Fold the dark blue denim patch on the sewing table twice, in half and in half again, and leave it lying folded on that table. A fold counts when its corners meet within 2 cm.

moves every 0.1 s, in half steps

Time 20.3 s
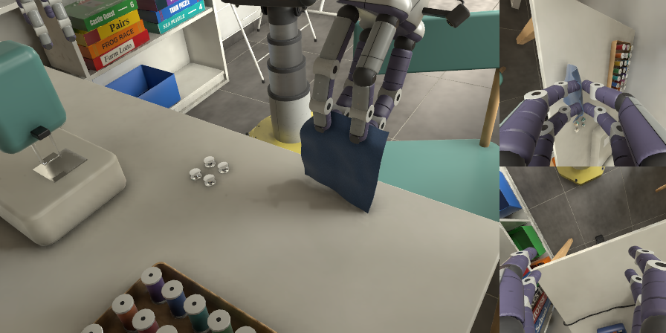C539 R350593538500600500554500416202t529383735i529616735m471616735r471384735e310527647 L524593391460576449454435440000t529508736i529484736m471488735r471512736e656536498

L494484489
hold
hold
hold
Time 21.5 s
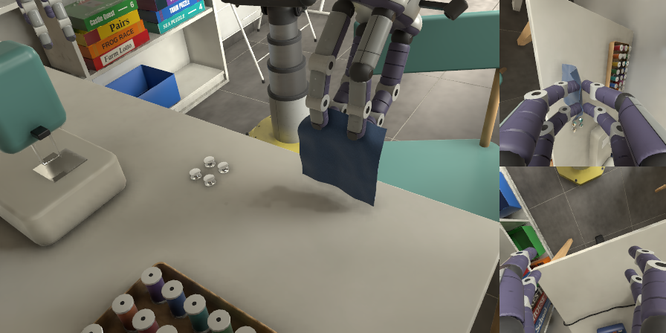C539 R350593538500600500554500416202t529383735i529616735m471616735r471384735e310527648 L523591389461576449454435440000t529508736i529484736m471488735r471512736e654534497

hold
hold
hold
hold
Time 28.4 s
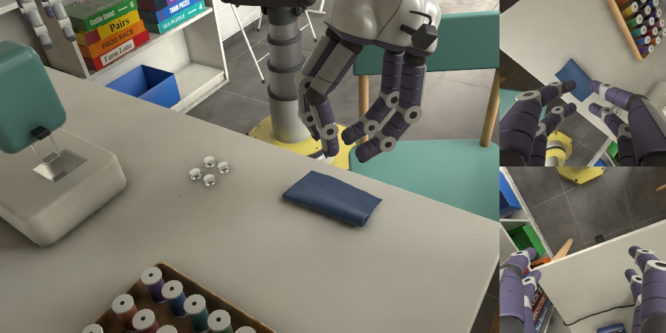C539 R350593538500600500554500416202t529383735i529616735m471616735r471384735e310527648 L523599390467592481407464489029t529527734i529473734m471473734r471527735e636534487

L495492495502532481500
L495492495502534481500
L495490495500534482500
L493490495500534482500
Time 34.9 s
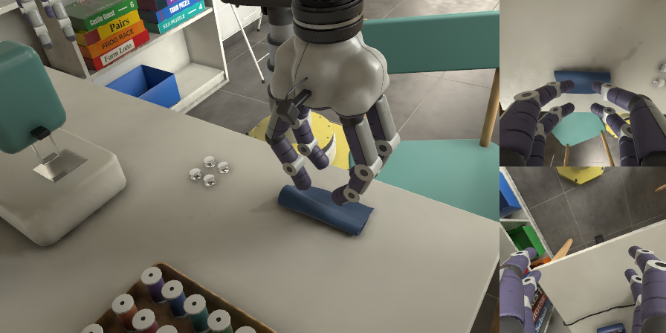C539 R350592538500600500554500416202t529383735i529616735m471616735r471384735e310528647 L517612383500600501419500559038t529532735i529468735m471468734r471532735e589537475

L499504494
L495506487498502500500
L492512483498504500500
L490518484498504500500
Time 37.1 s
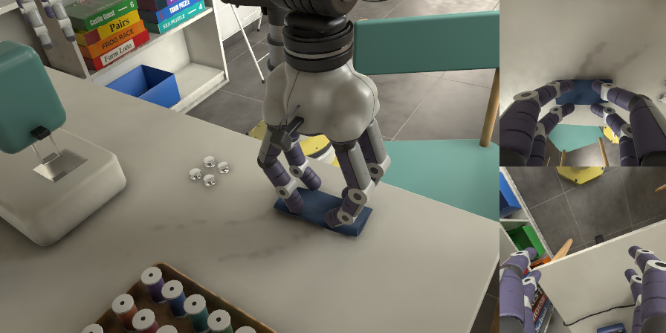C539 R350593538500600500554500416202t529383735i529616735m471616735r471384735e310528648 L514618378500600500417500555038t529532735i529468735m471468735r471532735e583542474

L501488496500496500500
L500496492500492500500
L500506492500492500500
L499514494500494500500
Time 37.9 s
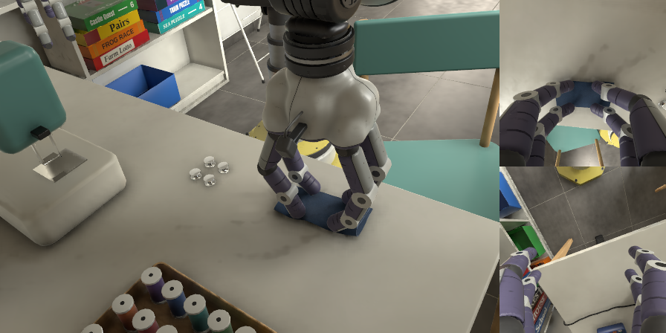C539 R350592539500600500554500416202t529383735i529616735m471616735r471384735e310527648 L514620377500600500414500551038t529532735i529468735m471468734r471531734e581543474

L500512500t501500500
L500510500
L500508500
L500506500
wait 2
Lt500495500i500505500m500505500r500496501
hold
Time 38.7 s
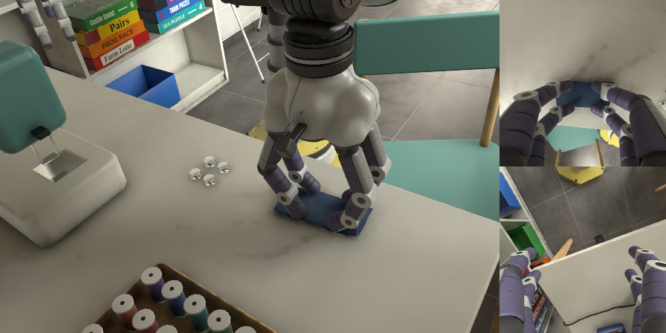C539 R350592538500600500554500416202t529383735i529616735m471616735r471384735e310528648 L514620377500600500414500551036t530530735i529469735m471469735r471531734e581543474

L500506500t500495500i500505500m500505500r500495500
L502506500t500495500i500505500m500505500r500495500
Lt500495500i500505500m500505500r500495500
Lt500495500i500505500m500505500r500495500
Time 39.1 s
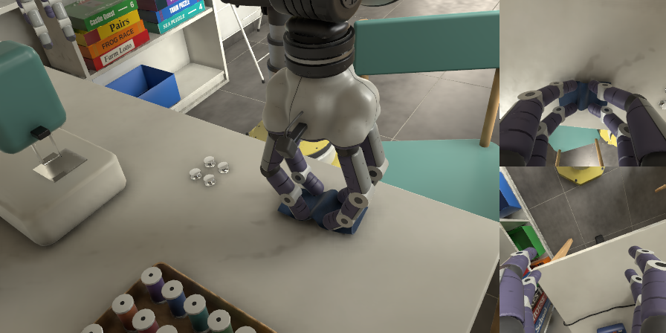C539 R350592538500600500554500416202t529383735i529616735m471616735r471384735e310528648 L514620377500600500414500551021t530523735i529476735m471476734r471525734e581543474

L500504500t500495500i500505500m500505500r500495500
Lt500495500i500505500m500504500r500496500
Lt500495500i500505500m500504500r500496500
L500506500t500495500i500505500m500504500r500496500
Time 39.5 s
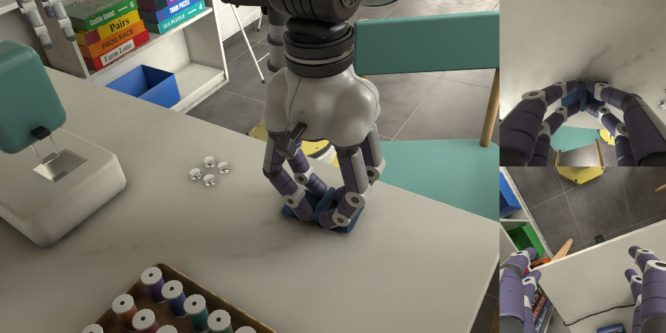C539 R350592538500600500554500416202t529383735i529616735m471616735r471384735e310528648 L514620377500600500414500551011t530517735i529481735m471481734r471520734e581543474

Lt500495500i500505500m500504500r500496500
Lt500495500i500505500m500504500r500496500
L502504500t500495500i500505500m500504501r500496501
Lt500495500i500506500m500504501r500496501
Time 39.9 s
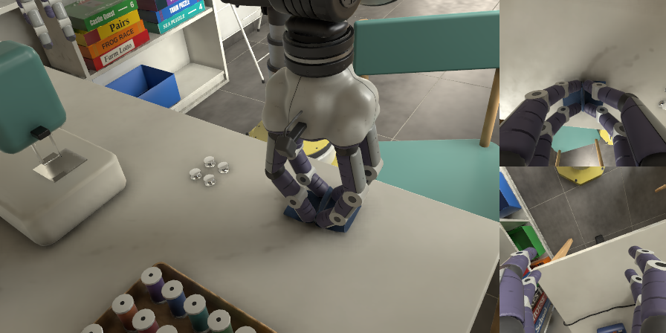C539 R350592538500600500554500416202t529383735i529616735m471616735r471384735e310528648 L514620377500600500414500551001t530512735i529485735m471485735r471515735e581543474

L502506500t500499499i500502499m500506500r500495500
Lm500507499r500493499
Lm500503498r500497499
L500506500t500492497i500511496m500510496r500491496
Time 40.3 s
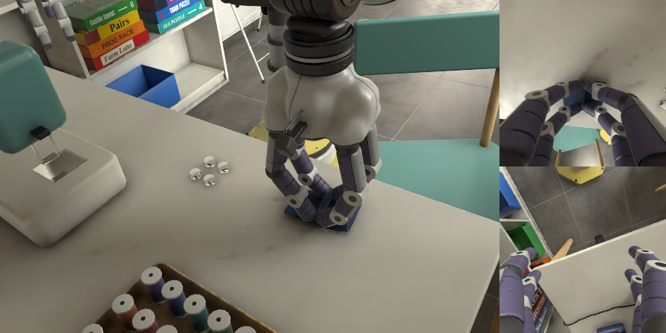C539 R350592538500600500554500416202t529383735i529616735m471616735r471384735e310528648 L514620377500600500414500551001t530513735i529485735m471486736r471514736e581543474

Lt500487495i500518493m500517492r500484493
Lt500484493i500523490m500522490r500479490
hold
Lr500480491
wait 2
L498492500497500495500
L496482501491500488500
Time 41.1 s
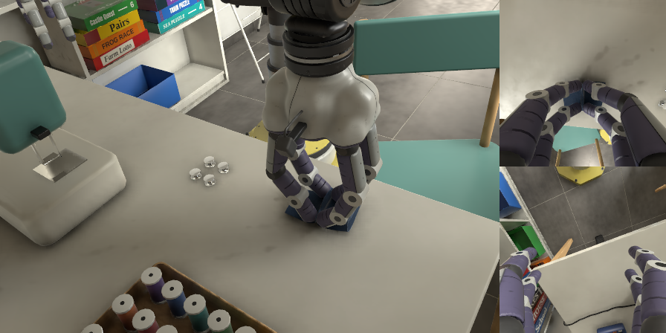C539 R350592538500600500554500416202t529383735i529616735m471616735r471384735e310528648 L514619377501600499414502551000t530511735i529486735m471487735r471513735e580542474

L493466504487502478500
L495456505484502471500
L496458503481500467500
L502468500479500466500
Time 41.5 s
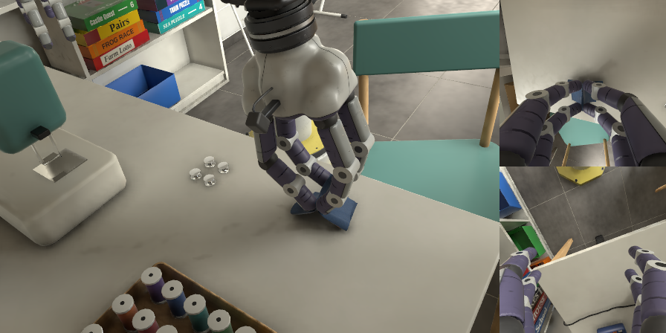C539 R350593538500600500554500416202t529383735i529616735m471616735r471384735e310528647 L514612377519597488416522550000t530511735i529486735m471486735r471513735e574535476

L507480496481500465500
L509486494480500463500
L511490492480500463500
L511492494479500466500
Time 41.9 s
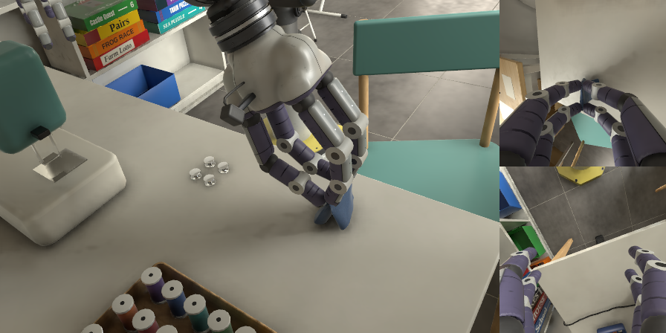C539 R350593538500600500554500416202t529383735i529616735m471616735r471384735e310528647 L517608375542587475425549544000t530511735i529486735m471486735r471512735e565531479

L509492494482500471500
L507492496487500478500
hold
L502500500499500496500
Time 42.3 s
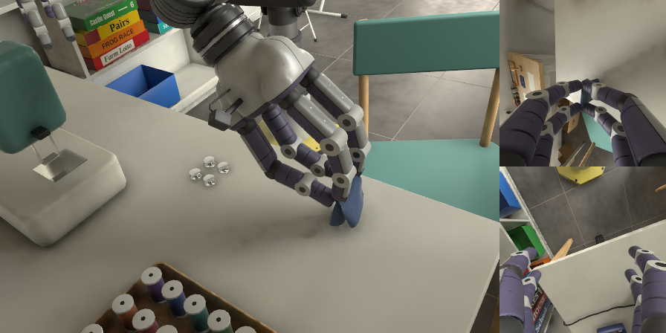C539 R350593538500600500554500416202t529383735i529616735m471616735r471384735e310528648 L519606374555577467434564539000t530511735i529486735m471486735r471512735e560530480

L502500500
hold
hold
hold
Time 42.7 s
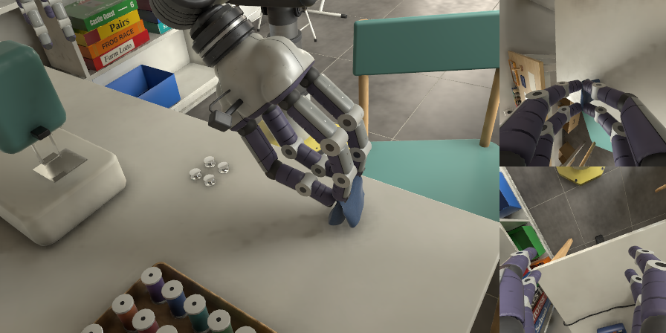C539 R350593538500600500554500416202t529383735i529616735m471616735r471384735e310528648 L519606374555577467434564539000t530511735i529486735m471486735r471512735e560531480

hold
hold
hold
hold
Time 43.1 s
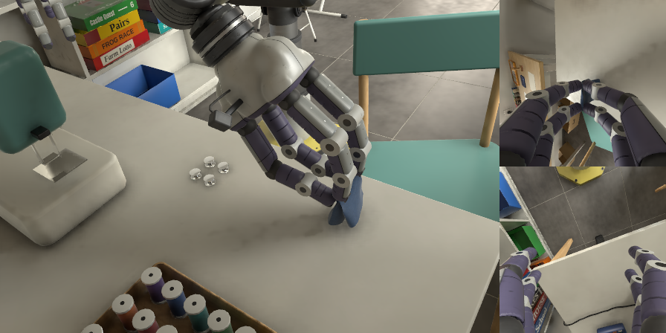C539 R350593538500600500554500416202t529383735i529616735m471616735r471384735e310528648 L519606374555577467434564539000t530511735i529486735m471486735r471512735e560531480

hold
hold
hold
hold
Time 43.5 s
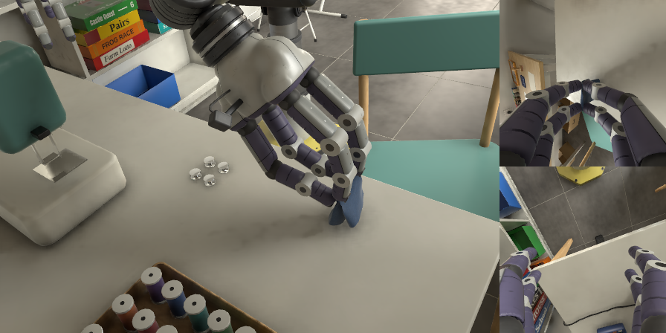C539 R350593538500600500554500416202t529383735i529616735m471616735r471384735e310528648 L519606374555577467434564539000t530511735i529486735m471486735r471512735e560531480

hold
hold
L495506503
L489514506
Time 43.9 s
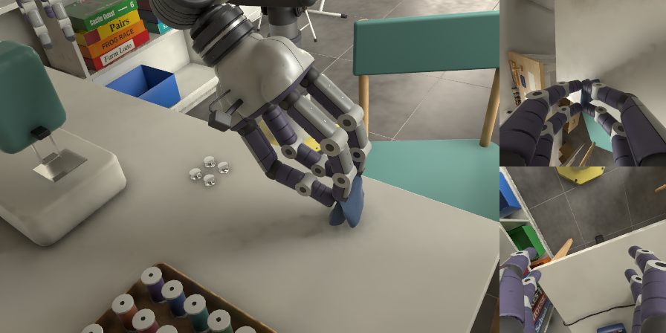C539 R350592538500600500554500416202t529383735i529616735m471616735r471384735e310528648 L519606374555577467434564539000t530511735i529486735m471486735r471512735e559531480

L480520510498500498500
L472520514
L467518519
L466516521
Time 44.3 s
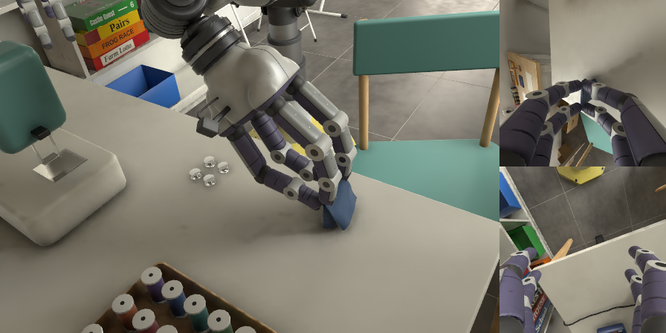C539 R350593538500600500554500416202t529383735i529616735m471616735r471384735e310528648 L513610377555576467434565538000t530511735i529486735m471486735r471512735e556532481

L468518521
L469520519e476504505
L469522519
L471522516
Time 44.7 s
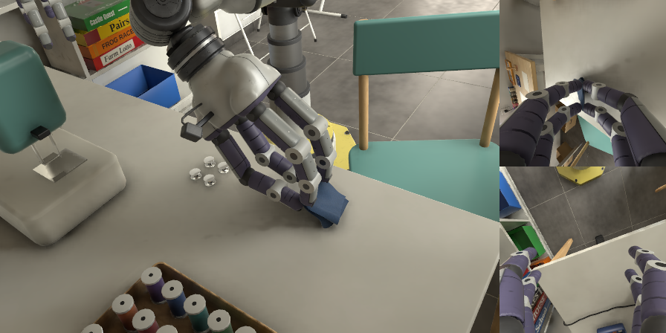C539 R350592538500600500554500416202t529383735i529616735m471616735r471384735e310528647 L507614381556576467434565538000t530511735i529486735m471486735r471512735e552533482

L476518513
L484514510
L491506506
hold
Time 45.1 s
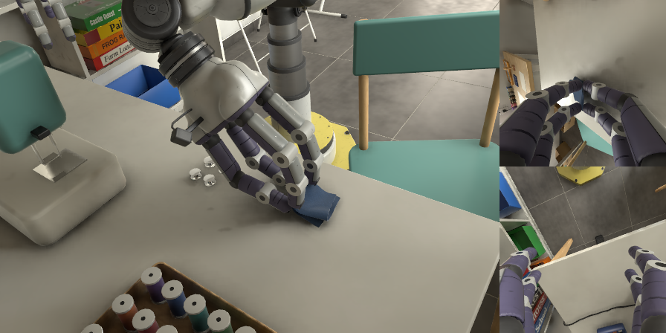C539 R350593538500600500554500416202t529383735i529616735m471616735r471384735e310528648 L503617383556576467434565538000t530511735i529486735m471486735r471512735e549535482

hold
hold
Lt500489495i500518492m500517492r500485493
Lt500502498i500503496m500502496r500499497
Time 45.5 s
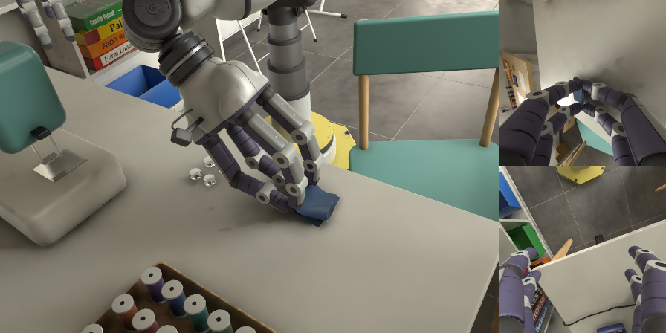C539 R350593538500600500554500416202t529383735i529616735m471616735r471384735e310528648 L503617383555576467434565539000t530511735i529486735m471486735r471513734e549535482

Lt500516500i500487499m500487499r500514500
Lt500519500i500483500m500483500r500518501
Lt500516501i500483502m500483502r500518502
Lt500506500m500492500r500508500
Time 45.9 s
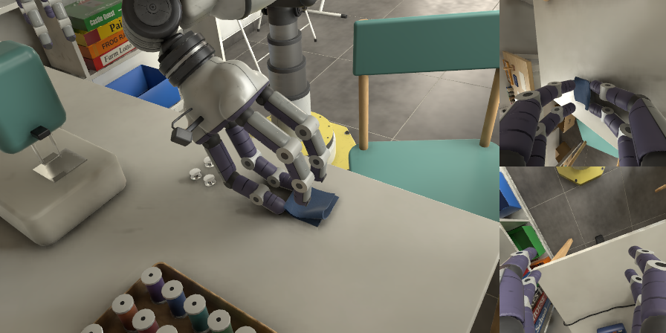C539 R350592538500600500554500416202t529383735i529616735m471616735r471384735e310528648 L503617383555576467434565539033t530529734i529470735m471469735r471529734e549535482

Lt500505501i500497500m500498500r500505500
hold
Lt499504501r500504501
L498502500t499505501r500504501
L498500502t499505502r500504501
L495498503t500505502r500504501
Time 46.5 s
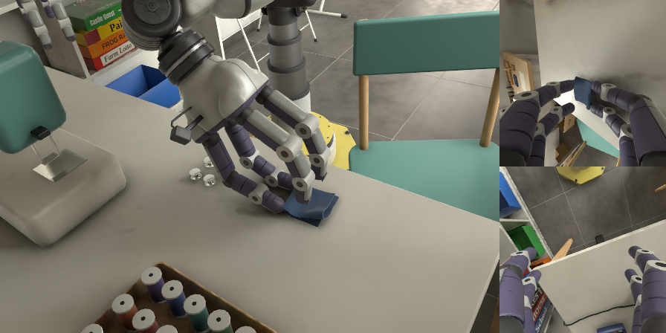C539 R350593538500600500554500416202t529383735i529616735m471616735r471384735e310528648 L503616383555576467434565539037t529531734i529468735m471469734r471531734e549535482

L491498506
L486496509
L482494512r500500501
L476490513r500499500
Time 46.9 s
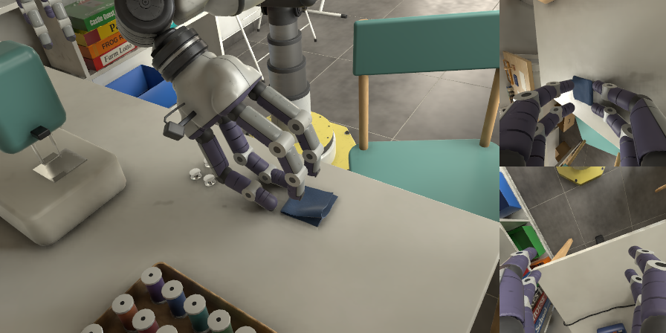C539 R350593538500600500554500416202t529383735i529616735m471616735r471384735e310528648 L500615385555576467434565539040t529534736i529468735m471469734r471533735e548534483

L473484516t500499500r500498500
L471478516t500497499
L480464514506500507500
L498444511515500521500
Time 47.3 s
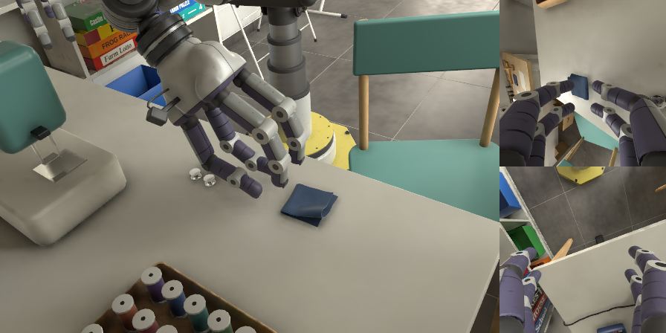C539 R350593538500600500554500416202t529383735i529616735m471616735r471384735e310528648 L494610389553579468432562541038t529532735i529468735m471469734r471532735e544533484

L522438506519500531500
L540448504521500534500
L550466504522500536500
L558474504522498536500
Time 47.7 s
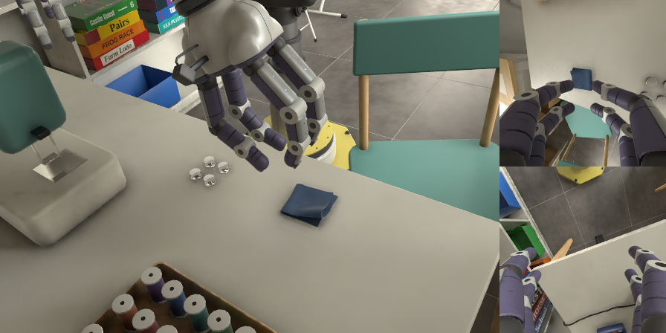C539 R350593538500600500554500416202t529383735i529616735m471616735r471384735e310528648 L500601390535591479422541547038t529532735i529468735m471469734r471532735e563526482

L562474505522498536500
L560474504523500534500
L558478502523500532500
L549482502520498529500e575508497
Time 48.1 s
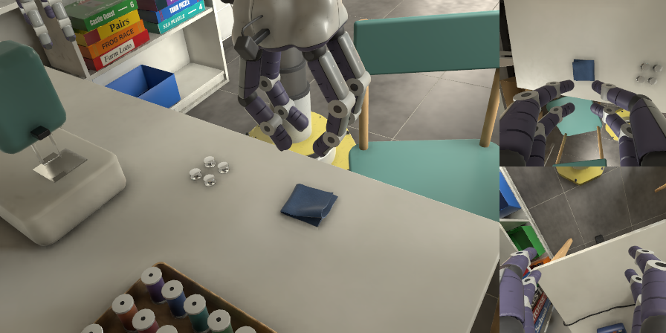C539 R350593538500600500554500416202t529383735i529616735m471616735r471384735e310528648 L512595392510599494415511552038t529532735i529468735m471469734r471532735e585526479

L537486502515498521500
L527488503511498514500
L516494501506500509500
hold
